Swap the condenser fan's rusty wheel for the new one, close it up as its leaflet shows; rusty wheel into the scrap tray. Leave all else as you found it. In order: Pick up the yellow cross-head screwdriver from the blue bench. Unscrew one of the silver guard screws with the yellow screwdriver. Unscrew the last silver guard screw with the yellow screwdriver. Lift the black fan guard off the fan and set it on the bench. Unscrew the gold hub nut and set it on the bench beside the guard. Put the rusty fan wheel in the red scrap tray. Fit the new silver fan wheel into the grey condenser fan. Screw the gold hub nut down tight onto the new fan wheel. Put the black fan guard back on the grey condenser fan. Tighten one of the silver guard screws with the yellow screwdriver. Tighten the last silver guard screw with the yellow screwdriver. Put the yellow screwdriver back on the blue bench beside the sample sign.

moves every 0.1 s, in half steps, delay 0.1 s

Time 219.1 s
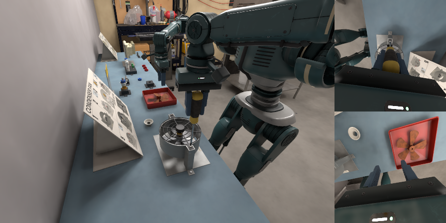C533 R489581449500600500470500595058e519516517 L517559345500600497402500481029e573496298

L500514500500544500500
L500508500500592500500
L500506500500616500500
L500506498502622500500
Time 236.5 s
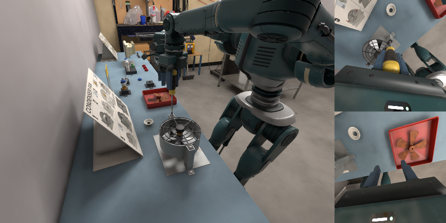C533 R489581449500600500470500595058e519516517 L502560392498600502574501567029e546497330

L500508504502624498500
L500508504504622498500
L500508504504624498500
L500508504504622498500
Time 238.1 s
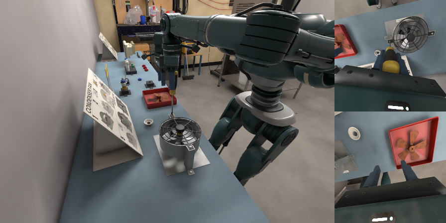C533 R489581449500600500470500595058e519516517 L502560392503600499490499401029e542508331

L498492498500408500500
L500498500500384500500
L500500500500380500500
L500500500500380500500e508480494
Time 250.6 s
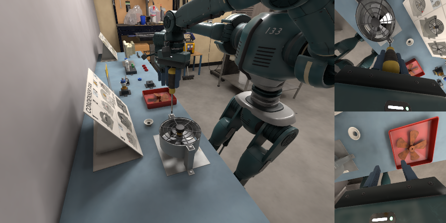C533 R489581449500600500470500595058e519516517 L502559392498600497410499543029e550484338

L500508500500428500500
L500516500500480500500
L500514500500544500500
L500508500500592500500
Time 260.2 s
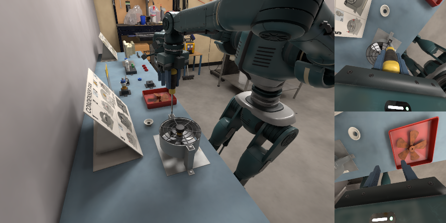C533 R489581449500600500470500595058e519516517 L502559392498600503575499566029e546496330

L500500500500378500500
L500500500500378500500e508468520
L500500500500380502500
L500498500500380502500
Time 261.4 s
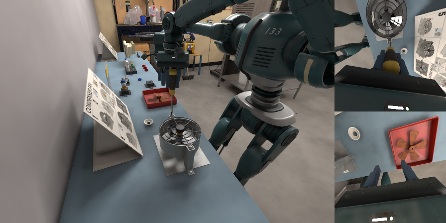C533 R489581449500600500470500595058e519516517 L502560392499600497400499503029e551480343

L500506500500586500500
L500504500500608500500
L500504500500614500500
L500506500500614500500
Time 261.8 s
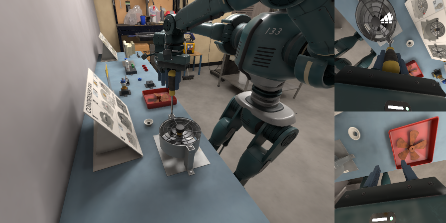C533 R489581449500600500470500595058e519516517 L502561392497600497419500558029e550483340

L500506500502614500500
L500506500502614498500
L500506500500614498500e494526478
L500506500500614500500
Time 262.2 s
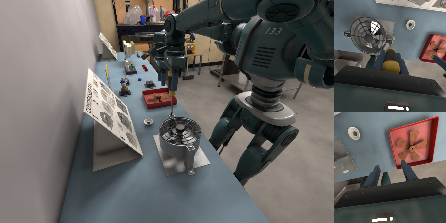C533 R489581449500600500470500595058e519516517 L502561392496600500485500599029e548489334

L500506500500614500500
L500506500502614498500
L498506498502614498500
L500506500500616500500
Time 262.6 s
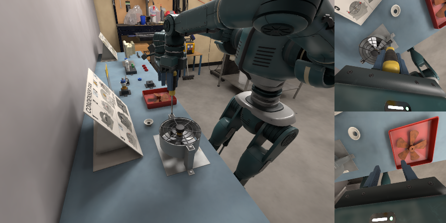C533 R489581449500600500470500595058e519516517 L502561392497600502561500579029e547494331

L500506500500614500500e494524494
L500506500500614500500
L498506500502608498500
L500506500502570500500
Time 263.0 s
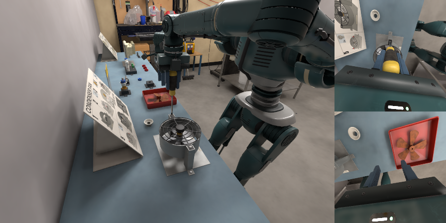C533 R489581449500600500470500595058e519516517 L502561392500600503599500511029e545499329

L500506500500528500500
hold
hold
L500506500502544500500
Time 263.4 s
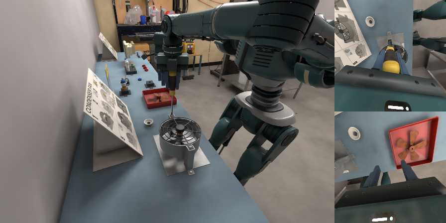C533 R489581449500600500470500595058e519516517 L502561392501600503600500490029e545501329

L500506500502586500500
L500506500500606500500
L500506500500598500500e494512504
L498506500500566500500
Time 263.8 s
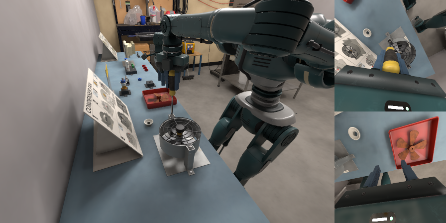C533 R489581449500600500470500595058e519516517 L502561392502600502580500440029e544504329

L498506500500530500500
hold
L500506500
L500506500500512500500
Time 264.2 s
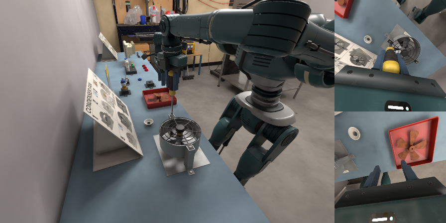C533 R489581449500600500470500595058e519516517 L502561392503600502567500426029e544504330

L500506500500546500500
L500506500500578500500
L500506500500564500500
L500506500500532500500
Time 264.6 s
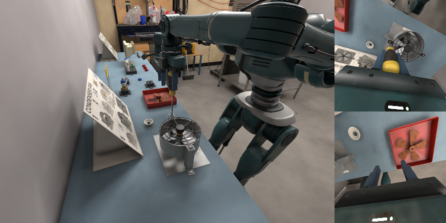C533 R489581449500600500470500595058e519516517 L502561392503600501540500408029e543505330

hold
hold
R496496494488516498497 L498498500500492500500
R494492486476534495500 L498486500500480500500
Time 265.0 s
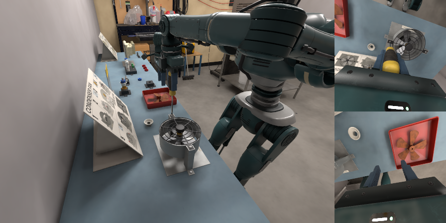C533 R489581448500600499471501596056e519516517 L502561392503600501535500406029e543506330

R494488480464552489500 L498468500500476500500
R491484474458564483500 L498456502500474500500
R491482472453570477500 L496452506504452500500
R489480470451570471500 L490454512506426500500
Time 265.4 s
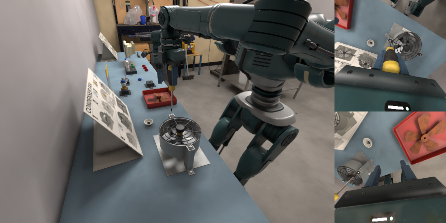C533 R488578444504596472511527596055e523518522 L501554392503600502553500415029e544503330

R491480470453566463500 L482458522510408498500e504470514
R491480470453562457500 L475468535510398496500
R489480472455558453500 L467486539510396494500
R489480472455554447500 L465502543510398492500
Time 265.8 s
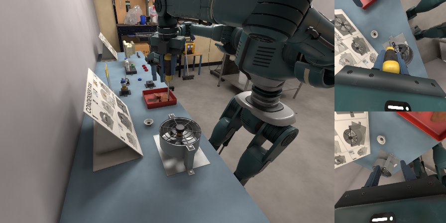C533 R486573438508579439562544565055e529522527 L497547397502599510594502467029e544498333

R491478470455550443500 L465518543512398490500
R493478470457546439500e506510506 L469530539514396488500
R495482472459538439500e500510500 L473538533514396486500
R495484474463528443500 L477542529514398482500
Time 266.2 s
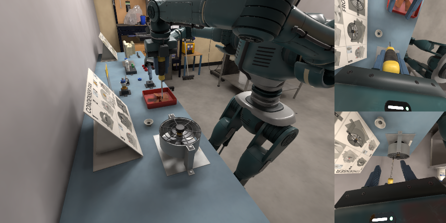C533 R484569432510552415594523526055e531525529 L490551406499598520592493540029e542499340

R497494476475518459500 L483546524514400480500e494510510
R502500478485510476500 L486550520514400478500
R504502482494504490500 L490550514514402478500
R504502488 L492552510515406476500
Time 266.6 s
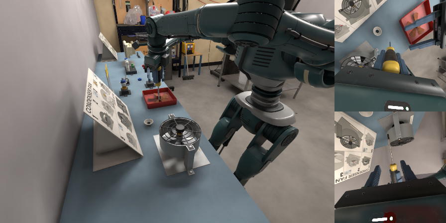C533 R483568427511535407599500512055e530527528 L486561411497596528540476588029e541501342

R502502494 L496542506514424478500
R502502496 L498530504510446484500
L500514502504470490500
R500500500 L500506500502488496500
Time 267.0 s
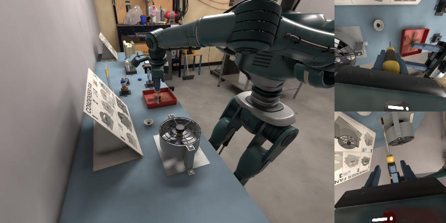C533 R484568426511535407599500512055e529528527 L485569412495594534490466593029e540505341

L500500500
hold
R500502496
R503508472
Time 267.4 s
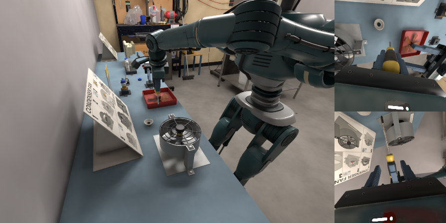C533 R484568426511535407599500512055e529528527 L486569412495594534487465593029e540505341

R505516444498500498500
R506520430500500496500
R507520436500502496500
R505514460
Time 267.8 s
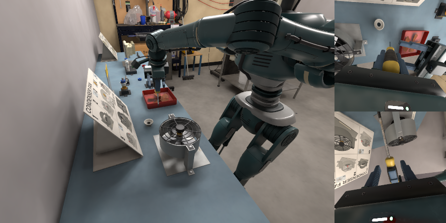C533 R485571414512534407599498512055e524529523 L485569412495594534487465593029e540505341

R504508482
R500502496
hold
R500500500500500500460
R500500500500500500460
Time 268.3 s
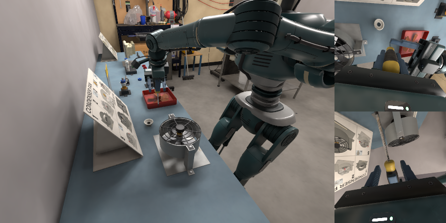C533 R485573411512534407599498511055e521531520 L486569412495594534487465593029e540505341

R500500500500500500460
R500500500500500500460
R500500500500500500464
hold
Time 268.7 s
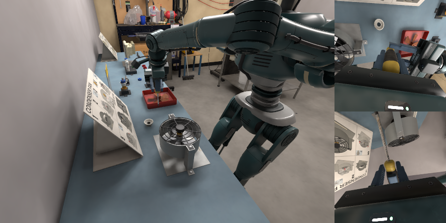C533 R485573411512534407599498512028e521531520 L485569412495594534487465593029e540505341

hold
hold
L500500500500500500533
hold
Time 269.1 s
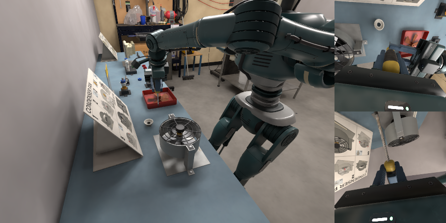C533 R485573411512534407599498511026e521531520 L485569412495594534487465593029e540505341

hold
hold
hold
hold
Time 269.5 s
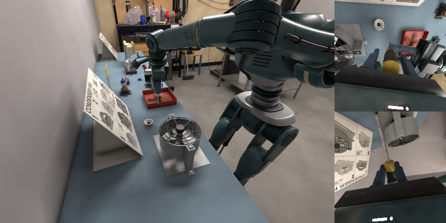C533 R485573411512534407599498511026e521531520 L485569412495594534487465593062e540505341

L502484494
L502456484
L503426472
L503402464
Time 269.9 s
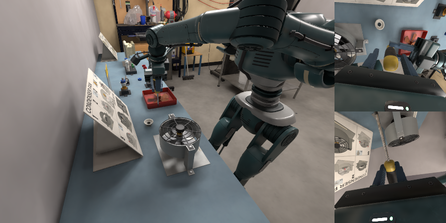C533 R485573411512534407599498511026e521531520 L486563410495594534487465593062e541503339

L513404454496500498500
L527428443488500496500
L548458427480500496500e537448463
L570480406472500497500
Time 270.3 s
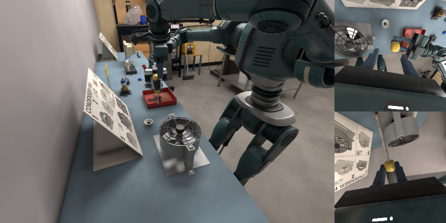C533 R485573411512534407599498511026e521531520 L490546399496596529487471595062e546493333

R500482500 L584498394470500495500
R500452498 L588508390470500495500
R500432498 L580514406474500495500
R502428500 L564514427478500496500
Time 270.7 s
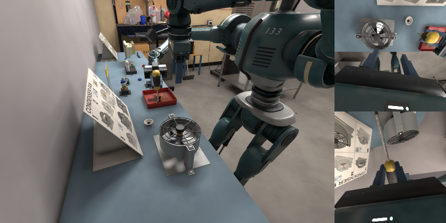C533 R485567410511534407599498511026e521529520 L507546378498600509487491599062e558484321

R500446502 L541510453484500496500
R500474500 L518506480
L504502494
hold
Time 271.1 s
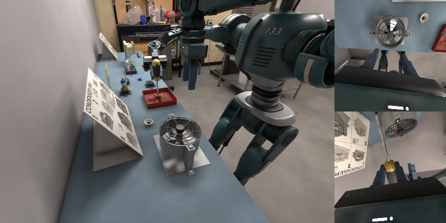C533 R486558411512534407599498512026e522525522 L515548370500600500486500599062e564481315

R500500500
hold
B500498502
B499496504
B498493506
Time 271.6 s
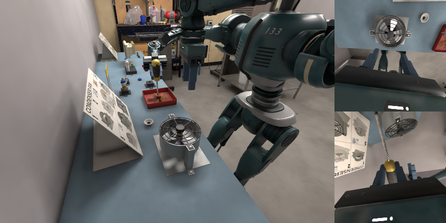C533 R485558410512534407599498512026e522525522 L515548370500600500486500599062e564482315

B497491507
B496488509
B496486511
B495483513
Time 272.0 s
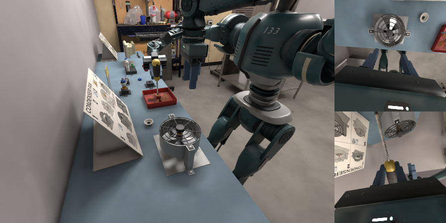C533 R486558412514534407599498514026e520525524 L516548372500600500484500599062e566482318

B495481514
B494479516
B493478518
B492476520
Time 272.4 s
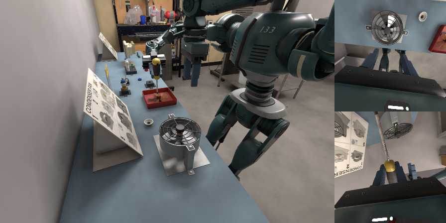C533 R485558415518534408598498518026e515525528 L517548377500600500480500598062e570482325

B492473521
B492471523
B492470524
B491468526
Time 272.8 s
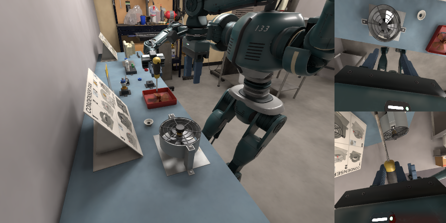C533 R485558419524534409597498525026e508525534 L520548383500600500473500596062e575482334

B491466526
B490465527
B490464528
B489463530
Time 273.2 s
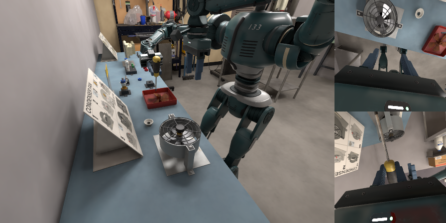C533 R484558425531534411595498532026e498525540 L521548391500600500466500594062e581482346

B489462530
B489460531
B489459532
B489459533
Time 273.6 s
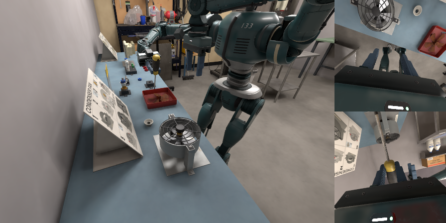C533 R483558431539534414591498541026e487525547 L523548401500600500458500591062e586482361

B489459533
B489459533
B488458533
B488458533
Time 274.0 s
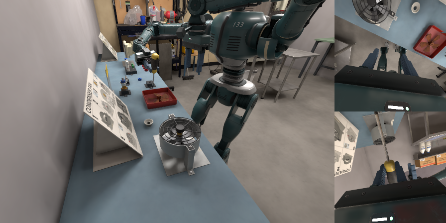C533 R481558436547534419587498549026e474525552 L524548410500600500449500586062e590482377

B488458533
B489458533
B489458533
B489459532
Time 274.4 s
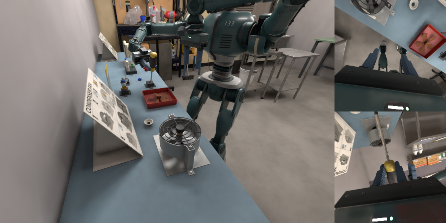C533 R478558442555534423582498557026e460525557 L523547421500600500441500581062e593482394

B488459532
B488460532
B489460531
B490461530
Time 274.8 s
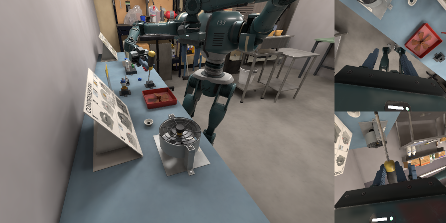C533 R476558448562534429576498565026e446525560 L522547431500600500434500575062e594482410

B490463529
B490464529
B490465528
B490467527
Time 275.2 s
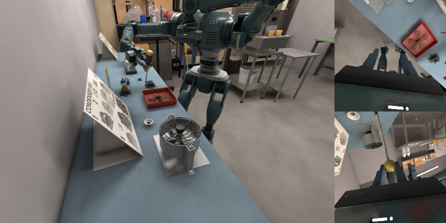C533 R472558453568534434570498571026e433525562 L520548439500600500427500569062e593482426

B491468525
B491470524
B492471522
B492474521
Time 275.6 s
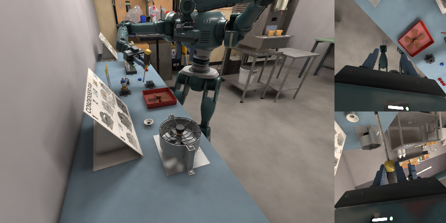C533 R469558456572534440565498576026e422525563 L518548447500600500423500563062e592482439

B493476519
B494478518
B494479516
B495482514
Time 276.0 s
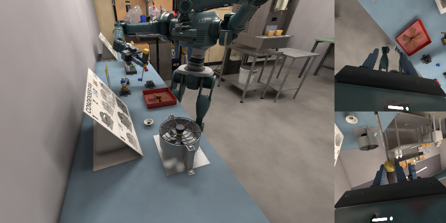C533 R467558459575534444561498580026e413525563 L516547452500600500419500559062e590482448

B495484513
B496486511
B496488509
B497491507
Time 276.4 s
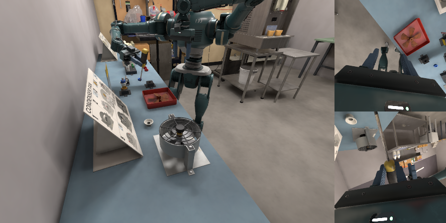C533 R465558461577534446558498582026e407525562 L515548456500600500417500556062e589482455

B498494505
B499496504
hold
hold
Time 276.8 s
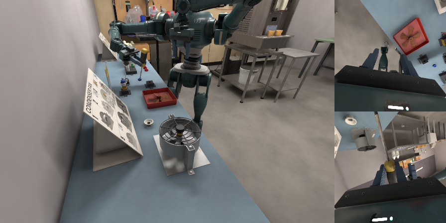C533 R464558461578534447556498582026e405525562 L514548457500600500416500555062e588482458

hold
R484500510492492514500
R464500521485484530500
R443500531477476545500
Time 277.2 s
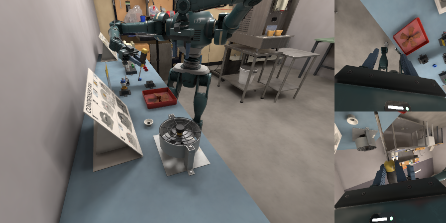C533 R462558463578537449553505584026e405525563 L514548457500600500416500555062e588482458

R433502537471468553500
R425502540469460557500
R423502542471456557500
R423502544473452555500
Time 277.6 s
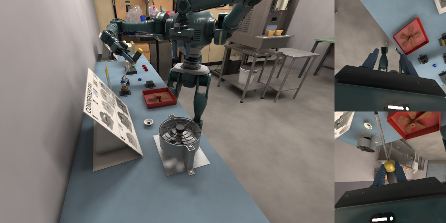C533 R448558470571555457524538589026e405522568 L514548457500600500416500555062e588482458

R425500544473448555500
R425500542477446551500
R423500542479444548500
R421502544481440546500
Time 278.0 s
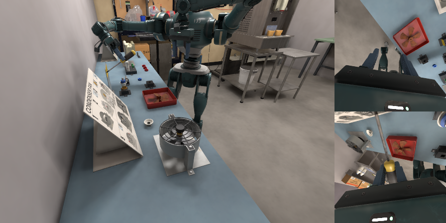C533 R432559479560574470473555580026e405520571 L514548457500600500416500555062e588482458

R421502544483436544500e502486500
R423500544485434540500
R423500544489432538500
R423500544493432536500
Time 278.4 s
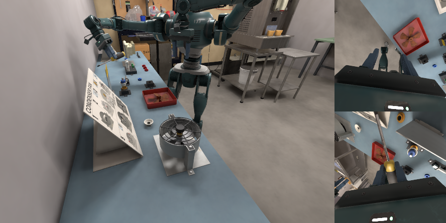C533 R416559488546587483427548549026e405518570 L514548457500600500416500555062e588482458

R421500544495428534500
R421500542497426530500
R423502540499426528500
R423504540503428524500
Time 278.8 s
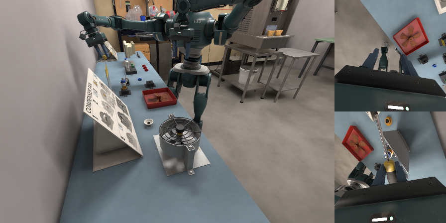C533 R399559497529596499404529502026e405517569 L514547457500600500416500555062e588482458

R427504538506432522500
R439508531506448516500
R454508521504468510500
R470508513502484504500
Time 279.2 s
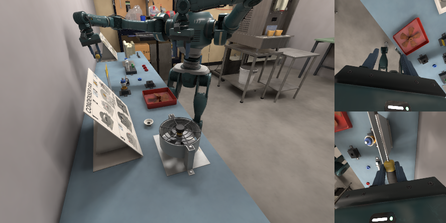C533 R385561504513599510409516463026e405517567 L514548457500600500416500555062e588482458

R484504506
R492502502
hold
hold
